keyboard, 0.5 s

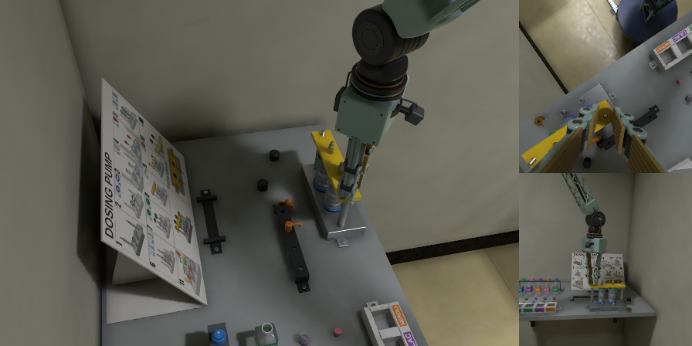R 210 717 653, 0 100 -1, -49 -1 -87, 26. Base. Camera 885, 3 73 68, 100 -4 0

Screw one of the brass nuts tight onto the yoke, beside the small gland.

> a1 e44 x10
